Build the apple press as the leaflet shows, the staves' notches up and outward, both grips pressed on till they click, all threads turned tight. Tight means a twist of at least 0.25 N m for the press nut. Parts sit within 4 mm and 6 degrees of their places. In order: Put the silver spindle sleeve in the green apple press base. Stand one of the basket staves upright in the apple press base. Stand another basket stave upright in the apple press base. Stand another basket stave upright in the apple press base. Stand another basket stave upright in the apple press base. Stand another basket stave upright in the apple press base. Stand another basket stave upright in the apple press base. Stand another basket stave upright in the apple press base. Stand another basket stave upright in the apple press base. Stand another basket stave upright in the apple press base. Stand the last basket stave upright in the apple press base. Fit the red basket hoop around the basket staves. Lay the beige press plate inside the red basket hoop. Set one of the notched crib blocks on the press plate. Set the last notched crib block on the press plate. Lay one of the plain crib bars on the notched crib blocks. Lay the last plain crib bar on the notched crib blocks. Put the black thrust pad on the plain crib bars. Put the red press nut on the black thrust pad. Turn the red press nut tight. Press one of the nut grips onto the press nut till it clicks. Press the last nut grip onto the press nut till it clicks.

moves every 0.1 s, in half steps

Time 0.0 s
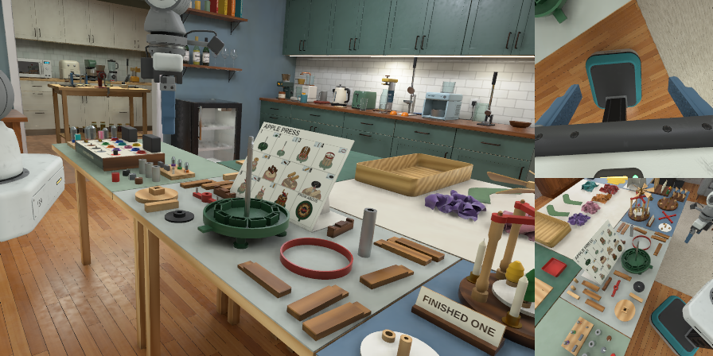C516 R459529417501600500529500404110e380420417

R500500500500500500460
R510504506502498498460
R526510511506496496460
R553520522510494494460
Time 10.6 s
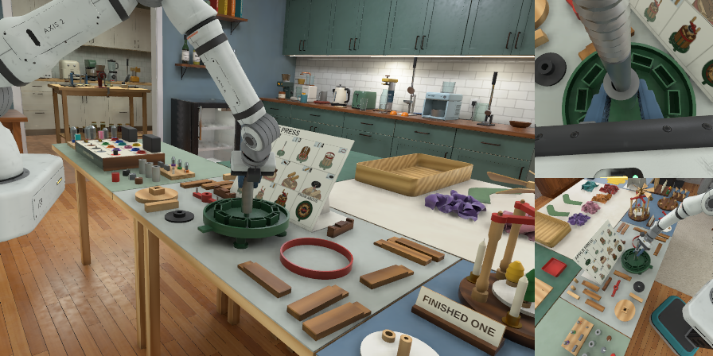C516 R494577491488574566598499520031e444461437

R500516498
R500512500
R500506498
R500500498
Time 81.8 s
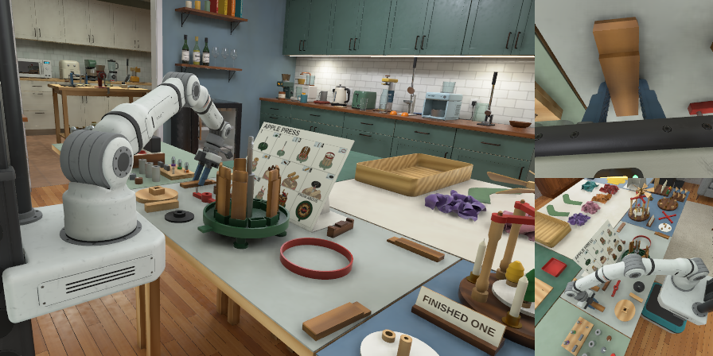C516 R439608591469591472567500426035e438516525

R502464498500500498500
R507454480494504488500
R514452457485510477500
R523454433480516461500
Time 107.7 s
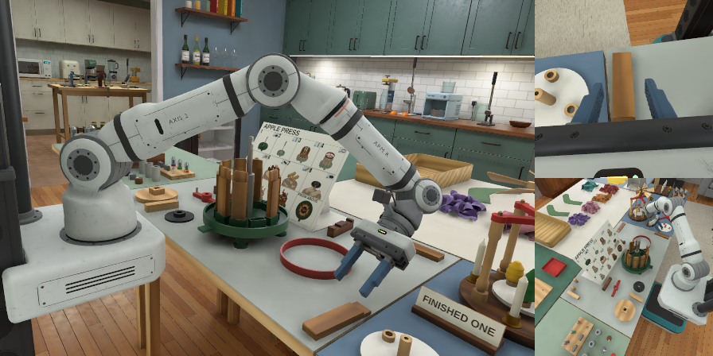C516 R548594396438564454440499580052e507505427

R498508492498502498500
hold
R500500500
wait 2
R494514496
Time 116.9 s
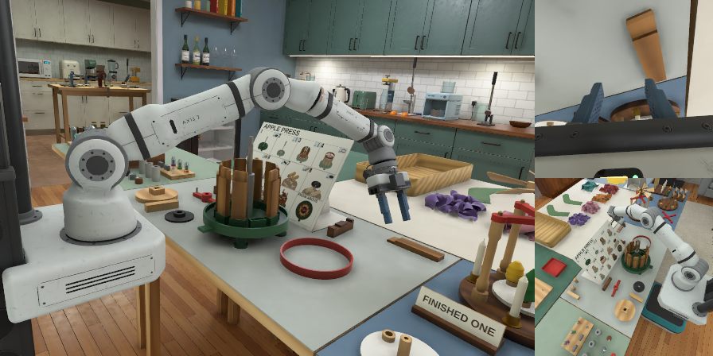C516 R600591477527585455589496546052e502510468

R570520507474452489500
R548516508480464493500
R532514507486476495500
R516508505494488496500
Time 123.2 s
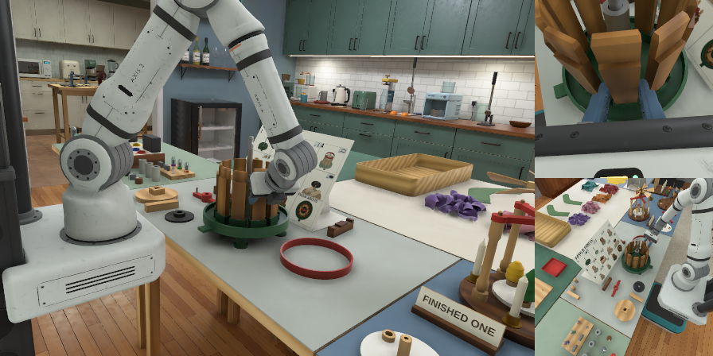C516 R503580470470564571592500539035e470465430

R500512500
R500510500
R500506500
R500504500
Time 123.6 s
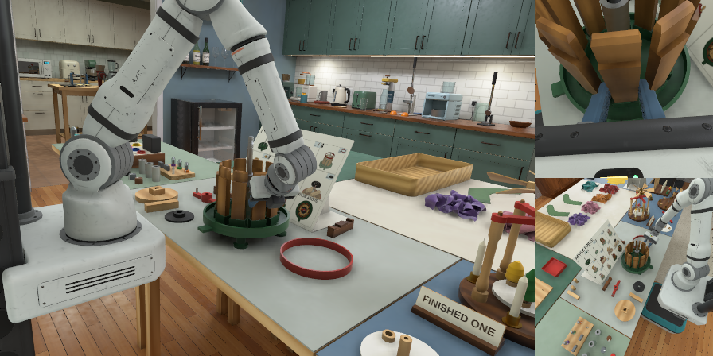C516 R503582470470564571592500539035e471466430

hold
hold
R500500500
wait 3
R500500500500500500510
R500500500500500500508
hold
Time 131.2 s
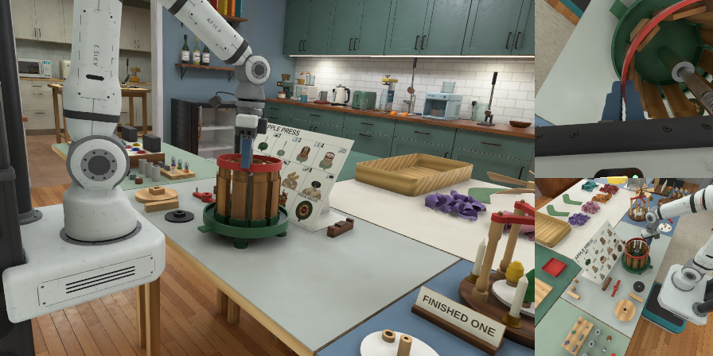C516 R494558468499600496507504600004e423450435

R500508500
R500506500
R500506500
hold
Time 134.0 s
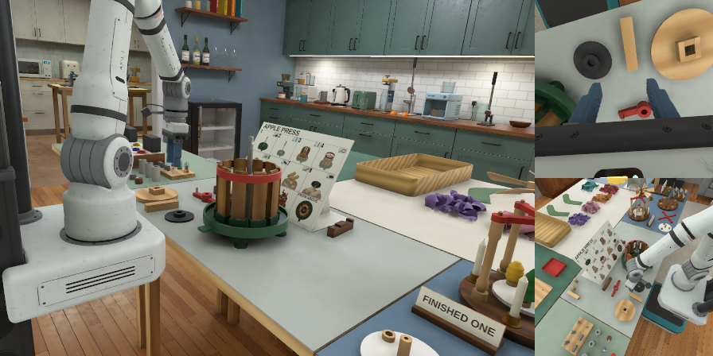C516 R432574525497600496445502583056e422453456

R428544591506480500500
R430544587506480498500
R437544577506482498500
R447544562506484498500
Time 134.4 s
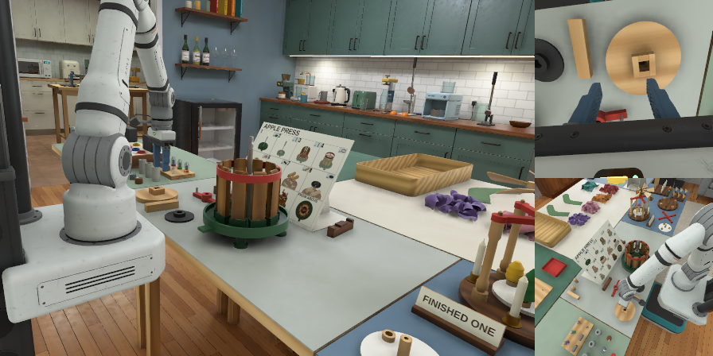C516 R417583542499600499434500575056e418459474

R462540546504488500500
R477534527502494500500
R490524510502498500500
R498512504
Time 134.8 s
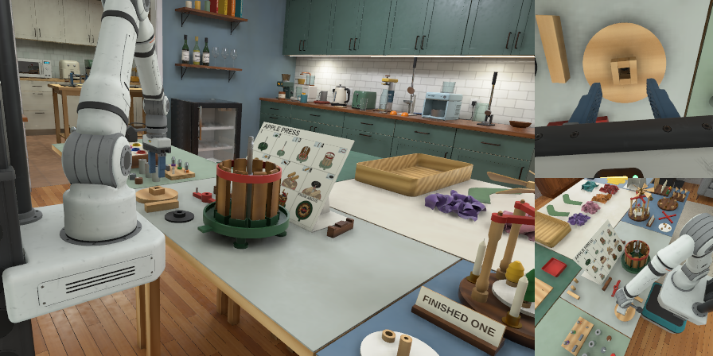C516 R413590547500600500431500572056e415463482

hold
hold
hold
R498516500
R498534500
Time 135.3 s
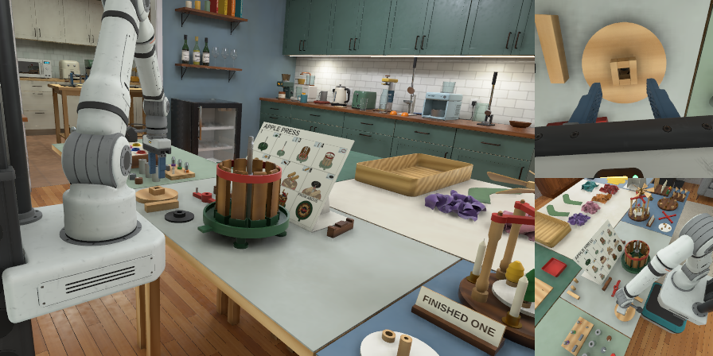C516 R413591547500600501431499572056e415464483

R498546500
R500548500
R500544500
R500536500500500500473
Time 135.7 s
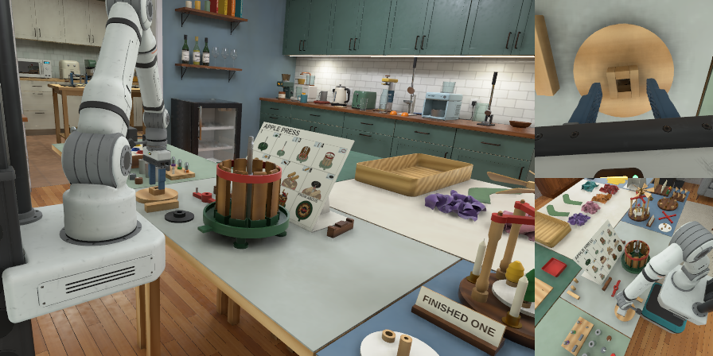C516 R413601547500600500431499572056e415468490

R500520500
hold
hold
hold
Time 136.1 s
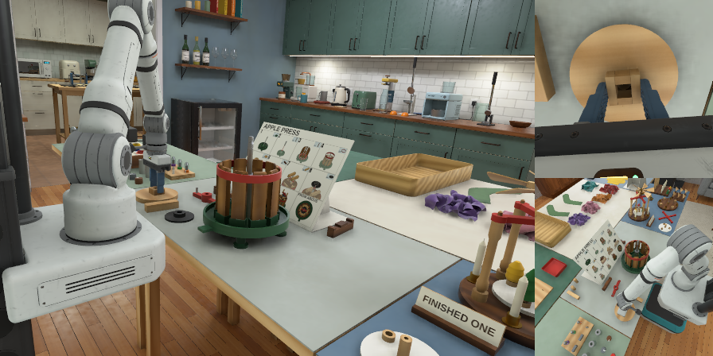C516 R413604547500600501431499572040e415470492

hold
R500496500
R500480500
R502460498
R510436492500506500500
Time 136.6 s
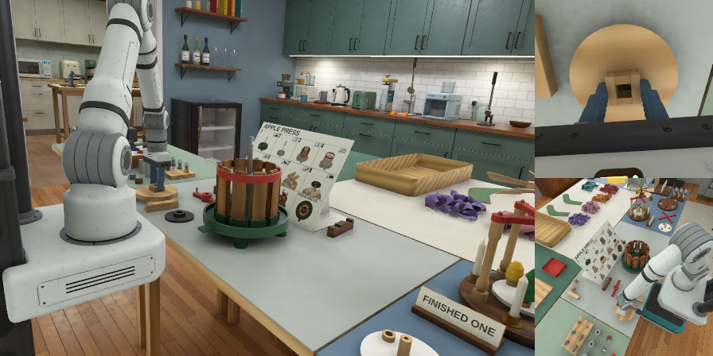C516 R413600547500600501431499572039e415468489

R523418485500512500500
R547408472500524500500
R566406459498536500500
R576410449498542498500
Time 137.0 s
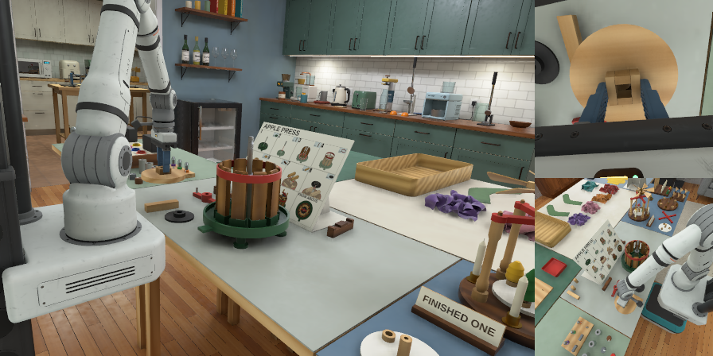C516 R422581541499600501444499583039e419459473

R578414445498544498500
R578414443498546498500
R578414443498546496500
R576412443498546494500
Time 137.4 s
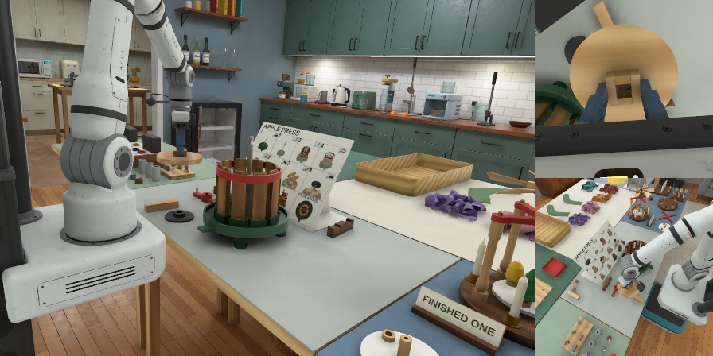C516 R439563529501600500474500597039e422452454

R574410443498546494500
R576412443498546496500
R578414443498546496500
R584420442498548496500
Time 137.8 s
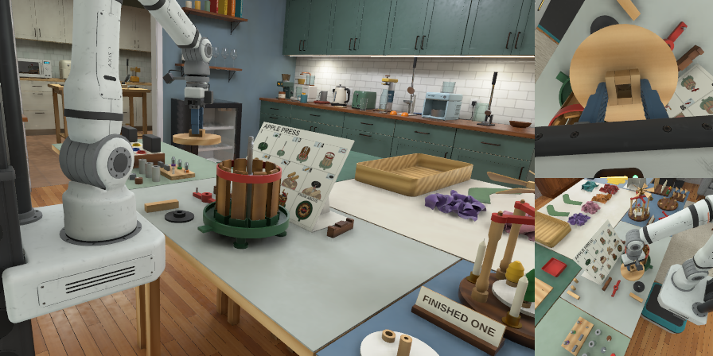C516 R455544517503600498508502600039e420450438

R588430440498552496500
R593444438500554498500
R597456436502554500500
R599470434504554502500
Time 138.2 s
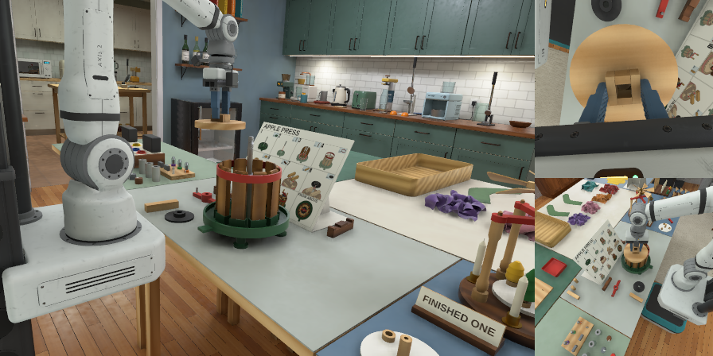C516 R472532505503600497541501591039e418450433

R597482436504552502500
R584494442504544502500
R566506451502536502500
R543516470502522500500
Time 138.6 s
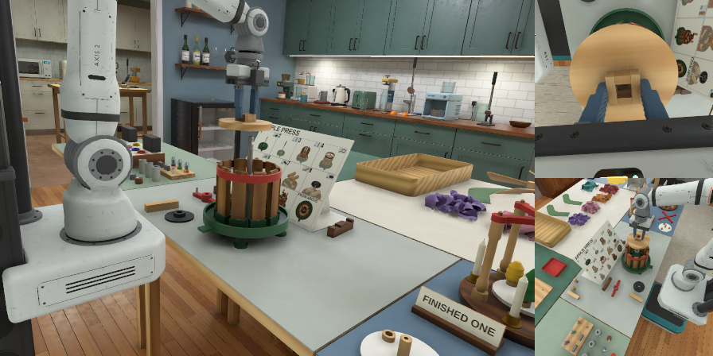C516 R490529492500600500570500572039e420450435

R523522487500510498500
R508516496500504500500
hold
R500500500500500500500
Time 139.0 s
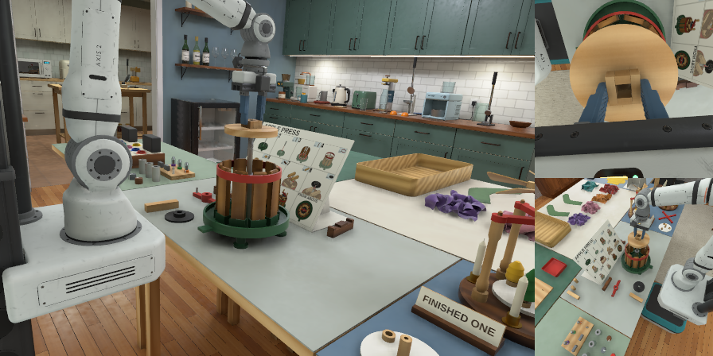C516 R495533489500600501575500566039e422450436

hold
R500500500
hold
R502502500500500498500
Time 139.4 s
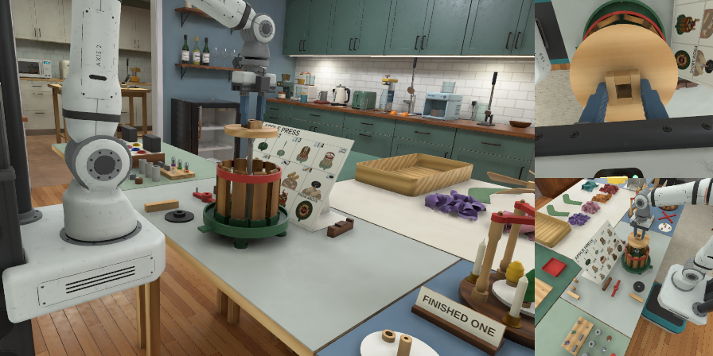C516 R495533489500600501575499566039e422450436

R502506500
R500508500
R500508500
R500510500
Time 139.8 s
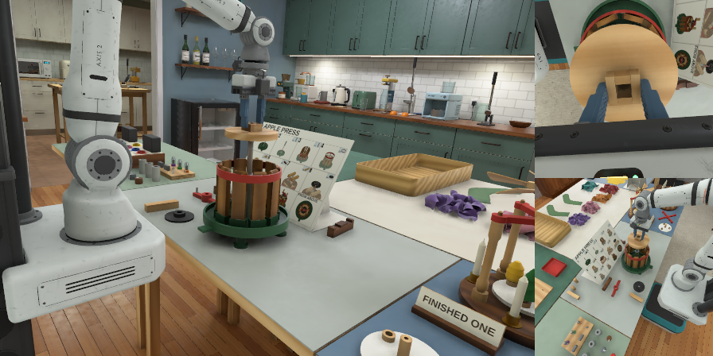C516 R495535489501600501575499566039e422450436

R500510500
R498508500
R498504500
hold
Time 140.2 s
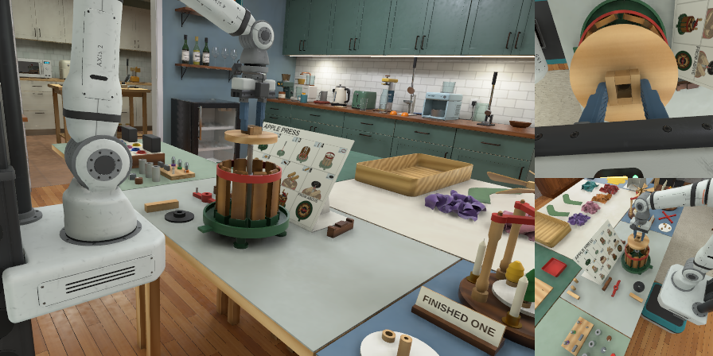C516 R495537489501600501575499566039e422450436

hold
R500518500
R500540500
R502554500
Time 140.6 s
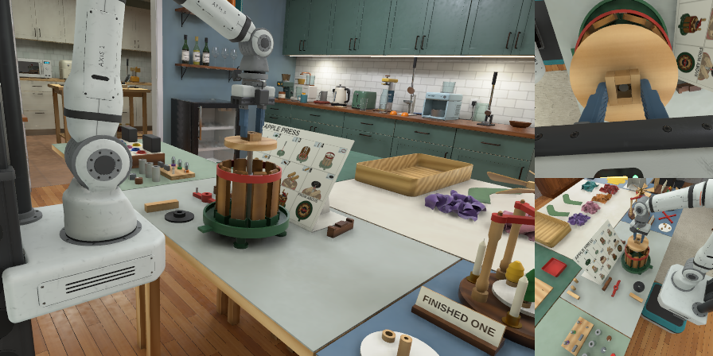C516 R495543489501600501575499566039e424450437

R500558500
R500552500
R500540500500500502500
R500520498
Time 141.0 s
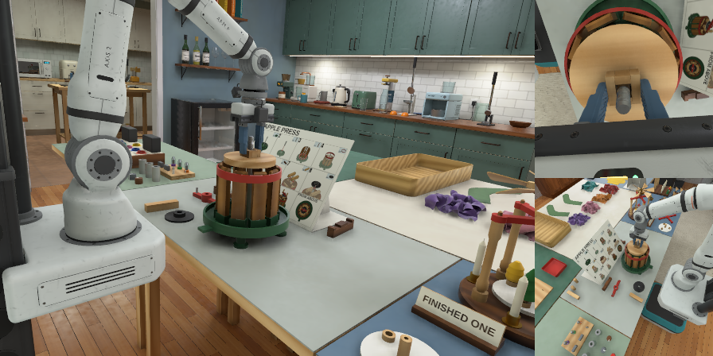C516 R495553489500600500575500566039e428451440

hold
hold
R500498500
hold
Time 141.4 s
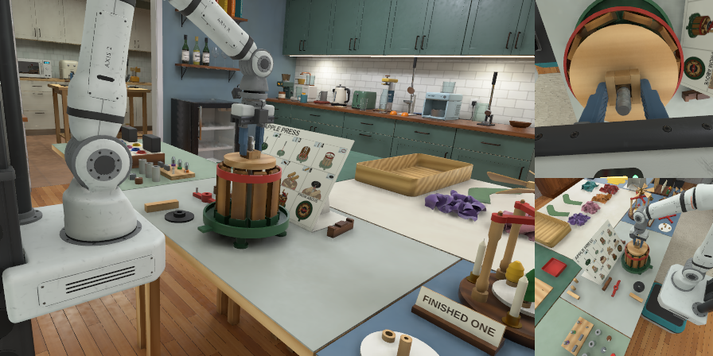C516 R495553489500600501575500566039e428451440

hold
R498500500
R498500500500500498500
R498504500
R498506500
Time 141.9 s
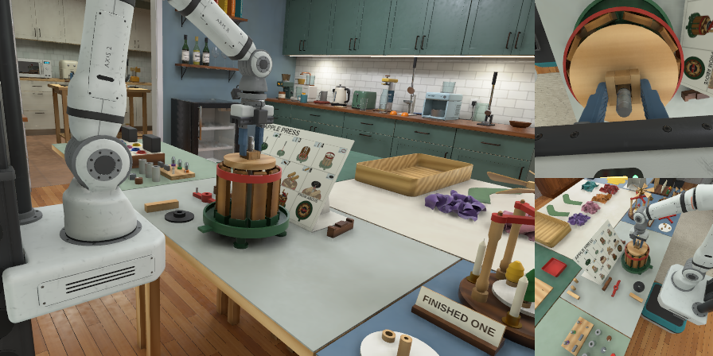C516 R495554489501600501575499566039e428451440

R500510500
R500510500
R500510500
R500510500
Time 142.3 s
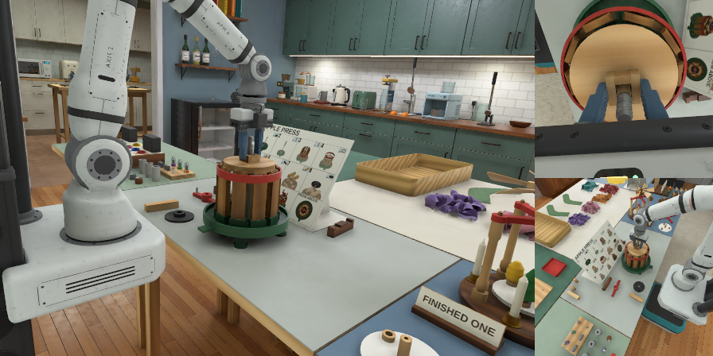C516 R495556489501600501575499566039e429451441

R500510500
R500508500
R500508500
R500510500
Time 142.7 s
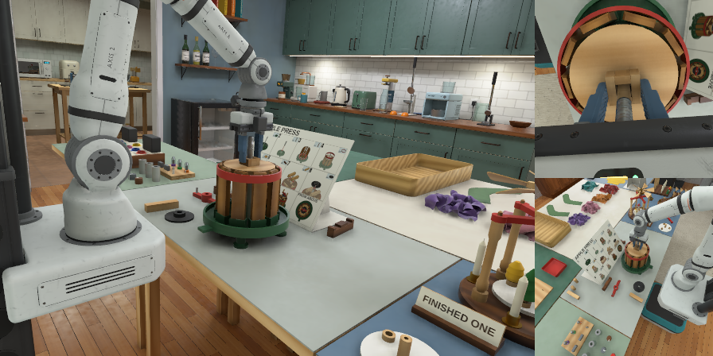C516 R495559489501600501575499566039e430451442

R500510500
R500510500
R500508498
hold
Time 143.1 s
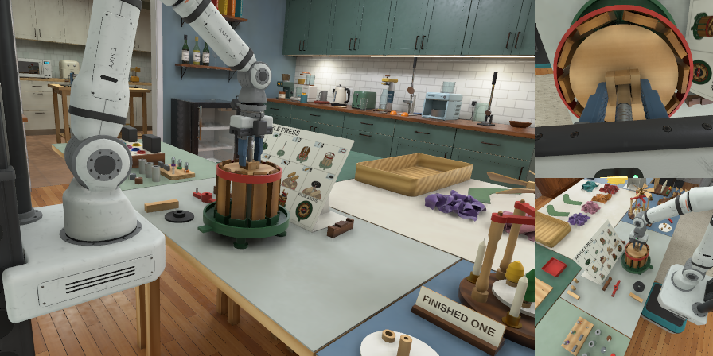C516 R495561489501600501575499566039e431452443

hold
R500498500
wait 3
R500500500500500500510
R500500500500500500508
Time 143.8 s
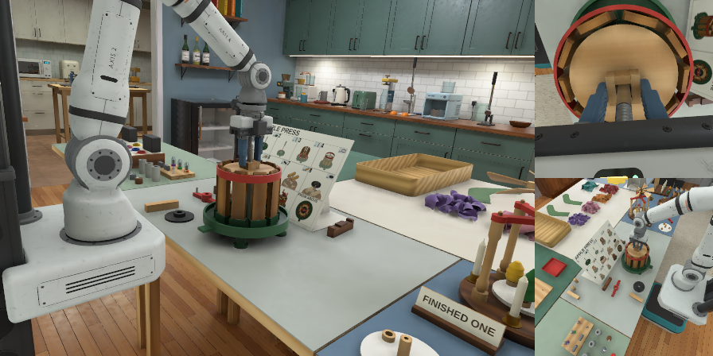C516 R495561489501600500575499566041e431452443

hold
hold
R500494500
R500478500
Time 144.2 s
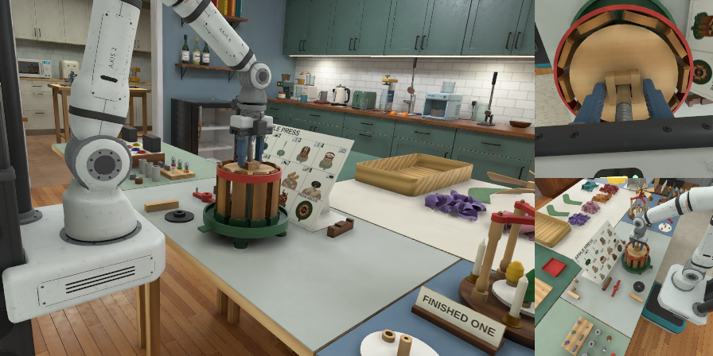C516 R495561489501600500575499566047e431452443

R498460500
R498444498
R500436500
R500434500
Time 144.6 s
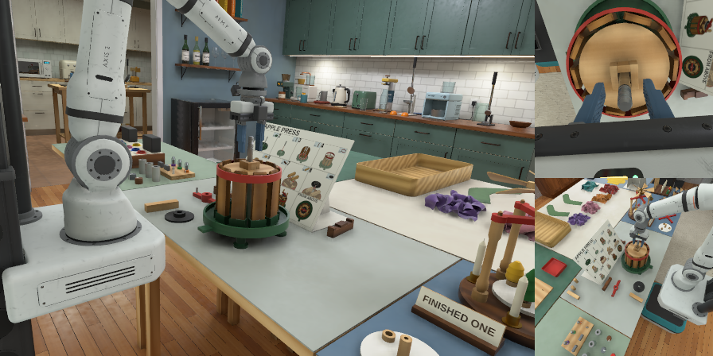C516 R495550489501600501575499566047e426451439

R498438502
R492450510500500504500
R481468525500502508491
R466496547501502514500
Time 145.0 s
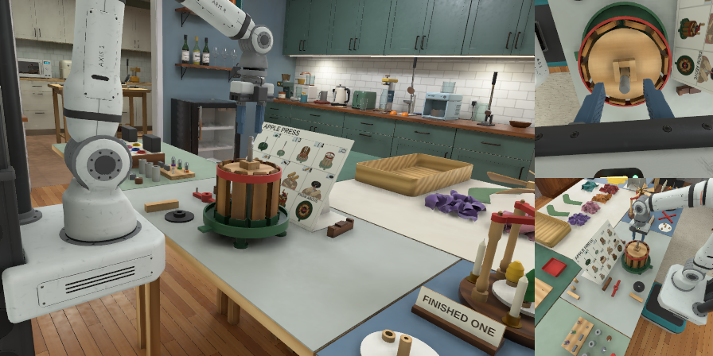C516 R493539492498600501575501566047e424450437

R453522568503502516500
R449546584505500518500
R456562592507500516500
R470574595506500512500
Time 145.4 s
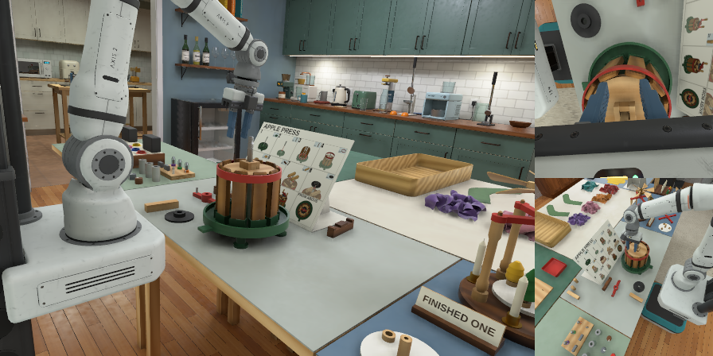C516 R483547508486599503575508566038e431452446

R484582595508498506500
R492586592512498501500
R494586590514500499500
R496584592514500499500
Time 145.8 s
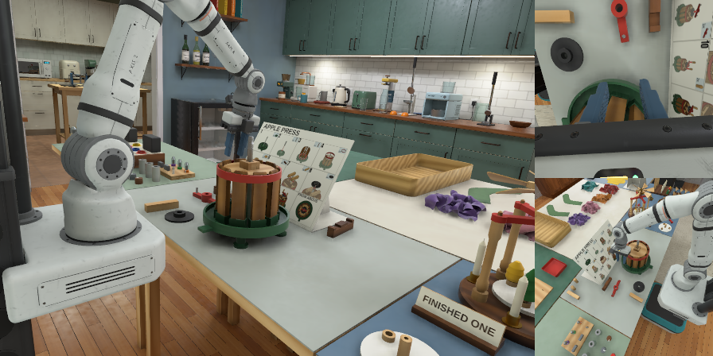C516 R480565528484598510574506567038e440457461

R494582594512500499500
R492582588512502501500
R491578576512504501500
R492572558
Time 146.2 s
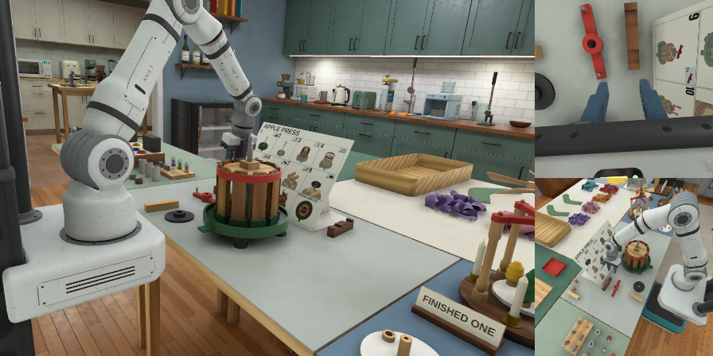C516 R478583547483597517575501566038e448466477

R494562540506502500500
R495548522
R498532510
hold
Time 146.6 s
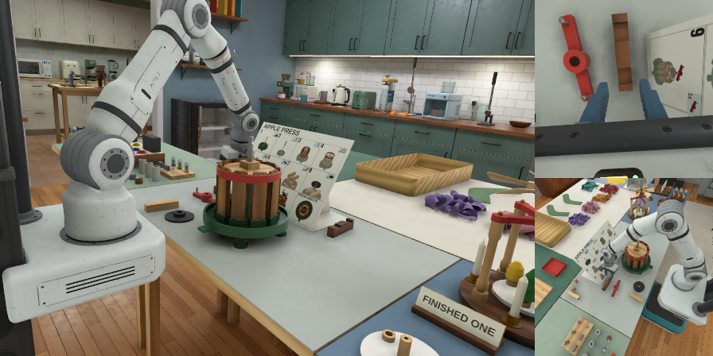C516 R477593553483596520575500566038e451472485

R500504500
hold
hold
R498516502
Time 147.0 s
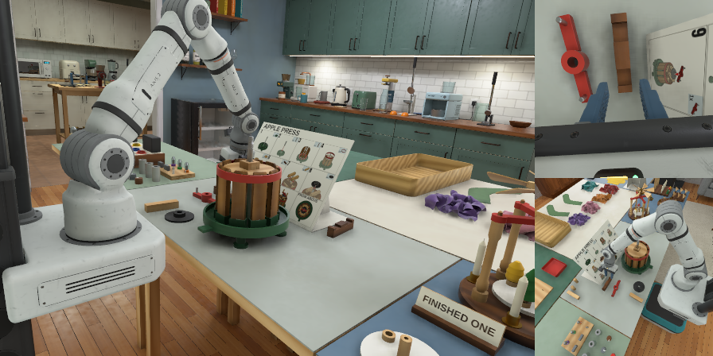C516 R477594553483596520575500566038e451472485

R496532502
R496546504
R496548504502500500500
R496544504
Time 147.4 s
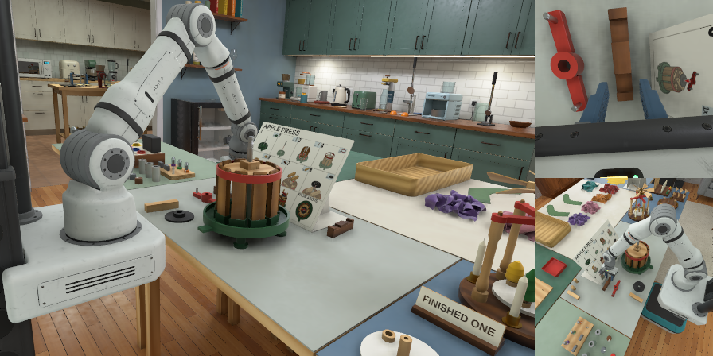C516 R476603554483596521575499566038e453476490

R496534504500500500473
R498520502
hold
hold
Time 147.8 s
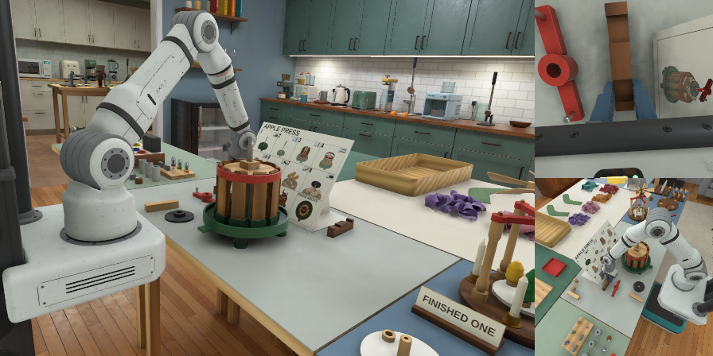C516 R475608554483596520575500566022e455479492

hold
hold
R500496500
R500480500
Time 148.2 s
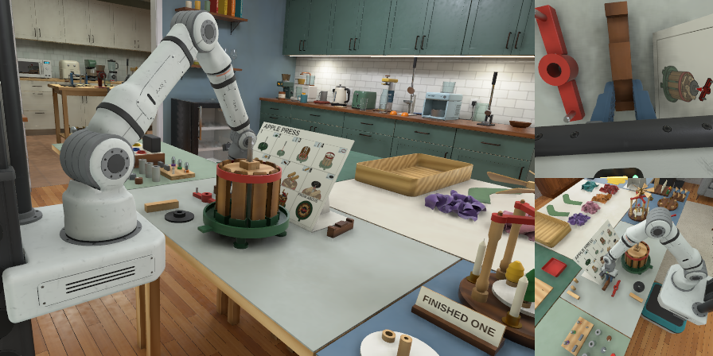C516 R475607554483596520575499566021e454479492

R500458498
R498432492
R495410482500500502500
R490394462500500508500
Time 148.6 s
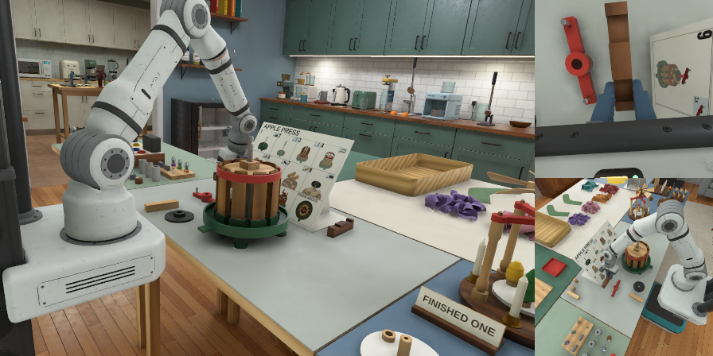C516 R475591552482596521575500566021e450471485

R488388442500498510500
R487392426502498512500
R486400414502498512500
R490410402500496510500
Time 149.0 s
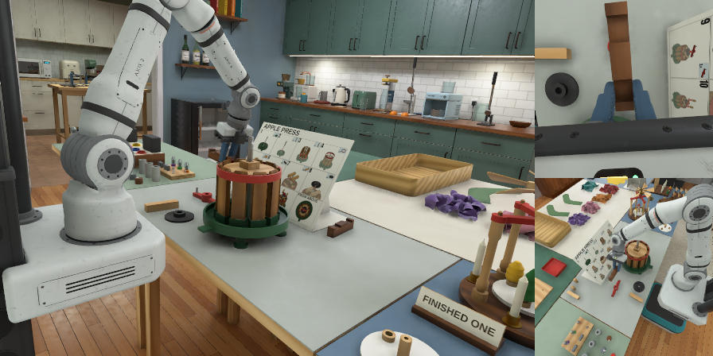C516 R472569535474594522574505567021e442459466

R496418394498494508500
R503428388
R511438381496496502500
R515446377492494498500
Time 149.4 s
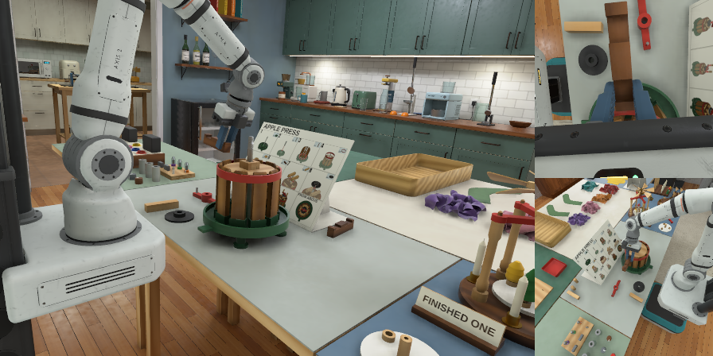C516 R473554511471594520572507569021e432452447

R521454373488496497500
R527462373488498495500
R535470378490500492500
R548482400494502490500
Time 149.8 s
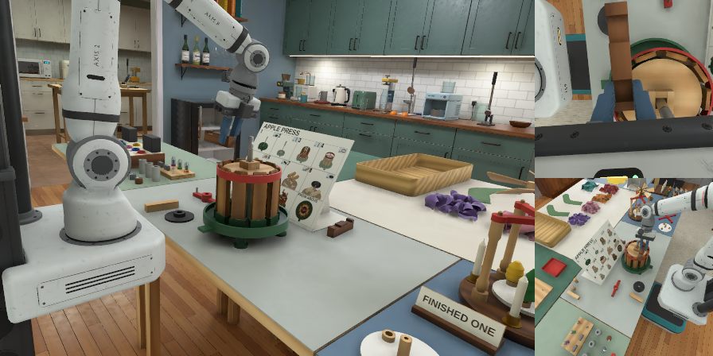C516 R480546485476596513572508569021e422450435

R561496425500504490500
R570514459508506492500
R570530487512506492500
R546538500508504494500
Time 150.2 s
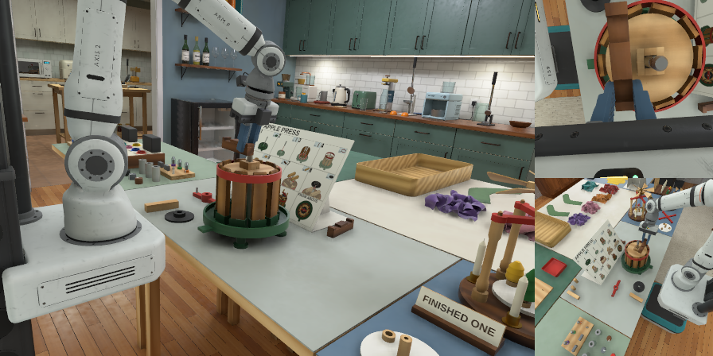C516 R493550477482596519575501566021e425450436

R518536501
R502522500
hold
hold
hold
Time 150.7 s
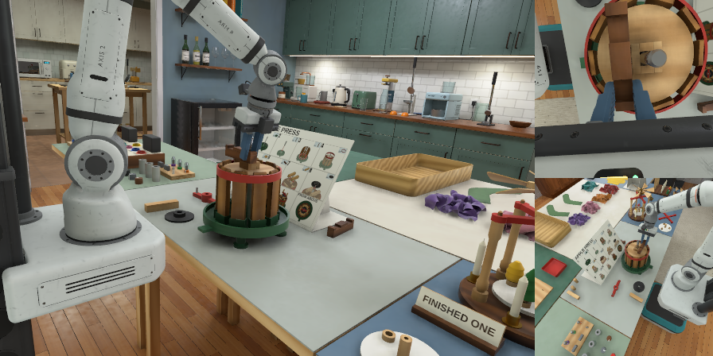C516 R494554477483597520575500566021e429451437

R500500502
R500502502
R500504502500498498500
R500508500
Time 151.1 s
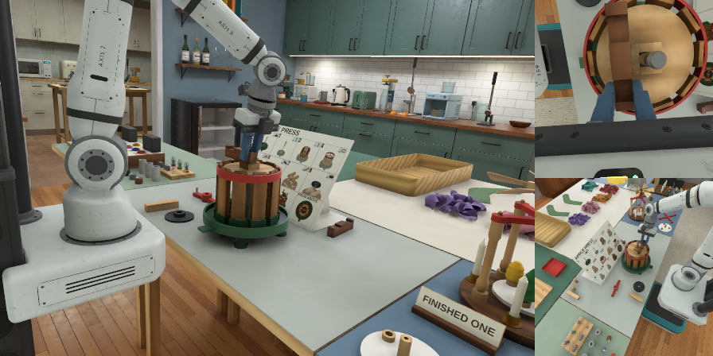C516 R494554478483597520575499566021e429451437

R500510500
R502510500
R500510500
R500510500
